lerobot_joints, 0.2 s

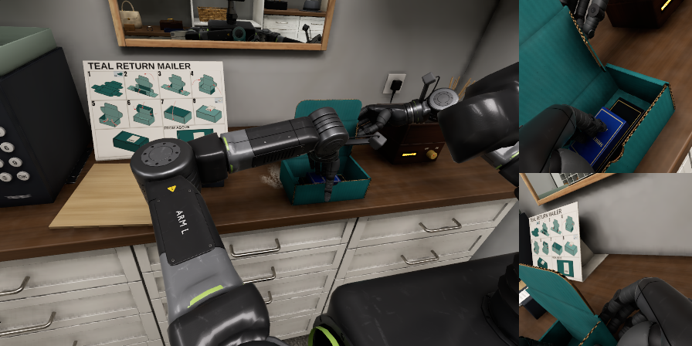R joints 87 51 -62 75 126 -62 19, 588 -186 160, -26 81 -53, 95 31 0, 20, tips 14 33 122, 21 69 125, 4 68 125, -13 67 122, -28 68 109. L joints 102 18 -84 101 69 -72 63, 485 -73 64, -8 -11 -99, -90 43 3, 96, tips 15 9 124, 21 -101 126, 4 -104 126, -13 -103 122, -28 -102 104. Torso joints 216. Base. Camera -16 250 485, 79 -21 -58, -22 -97 6
{"right_j1.pos": 87.0, "right_j2.pos": 50.8, "right_j3.pos": -62.0, "right_j4.pos": 74.7, "right_j5.pos": 125.5, "right_j6.pos": -61.5, "right_j7.pos": 18.6, "right_grip.pos": 21, "right_thumb_x.pos": 14.1, "right_thumb_y.pos": 33.0, "right_thumb_z.pos": 122.4, "right_index_x.pos": 20.7, "right_index_y.pos": 68.9, "right_index_z.pos": 125.0, "right_middle_x.pos": 4.3, "right_middle_y.pos": 67.9, "right_middle_z.pos": 124.7, "right_ring_x.pos": -12.8, "right_ring_y.pos": 66.7, "right_ring_z.pos": 121.7, "right_little_x.pos": -27.7, "right_little_y.pos": 67.9, "right_little_z.pos": 109.3, "left_j1.pos": 101.7, "left_j2.pos": 17.7, "left_j3.pos": -83.6, "left_j4.pos": 100.6, "left_j5.pos": 69.2, "left_j6.pos": -72.4, "left_j7.pos": 63.1, "left_grip.pos": 100, "left_thumb_x.pos": 15.1, "left_thumb_y.pos": 8.8, "left_thumb_z.pos": 124.1, "left_index_x.pos": 21.0, "left_index_y.pos": -101.4, "left_index_z.pos": 125.6, "left_middle_x.pos": 4.1, "left_middle_y.pos": -103.8, "left_middle_z.pos": 125.6, "left_ring_x.pos": -13.0, "left_ring_y.pos": -103.0, "left_ring_z.pos": 121.7, "left_little_x.pos": -28.1, "left_little_y.pos": -101.8, "left_little_z.pos": 103.7, "t1.pos": 215.9, "forward.pos": 0.0, "left.pos": 0.0, "turn_left.pos": 0.0}

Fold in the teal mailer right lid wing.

{"right_j1.pos": 88.3, "right_j2.pos": 52.2, "right_j3.pos": -62.8, "right_j4.pos": 71.6, "right_j5.pos": 128.9, "right_j6.pos": -65.4, "right_j7.pos": 14.6, "right_grip.pos": 41, "right_thumb_x.pos": 15.1, "right_thumb_y.pos": 19.0, "right_thumb_z.pos": 123.4, "right_index_x.pos": 20.7, "right_index_y.pos": 77.9, "right_index_z.pos": 125.0, "right_middle_x.pos": 4.3, "right_middle_y.pos": 75.9, "right_middle_z.pos": 124.8, "right_ring_x.pos": -12.8, "right_ring_y.pos": 75.7, "right_ring_z.pos": 121.7, "right_little_x.pos": -27.7, "right_little_y.pos": 77.9, "right_little_z.pos": 109.3, "left_j1.pos": 101.1, "left_j2.pos": 17.2, "left_j3.pos": -83.9, "left_j4.pos": 99.1, "left_j5.pos": 71.1, "left_j6.pos": -72.8, "left_j7.pos": 61.8, "left_grip.pos": 100, "left_thumb_x.pos": 15.1, "left_thumb_y.pos": 8.9, "left_thumb_z.pos": 124.3, "left_index_x.pos": 21.0, "left_index_y.pos": -102.8, "left_index_z.pos": 125.5, "left_middle_x.pos": 3.5, "left_middle_y.pos": -106.0, "left_middle_z.pos": 126.6, "left_ring_x.pos": -13.0, "left_ring_y.pos": -103.1, "left_ring_z.pos": 121.6, "left_little_x.pos": -27.8, "left_little_y.pos": -101.6, "left_little_z.pos": 104.1, "t1.pos": 214.6, "forward.pos": 0.0, "left.pos": -0.2, "turn_left.pos": 0.0}
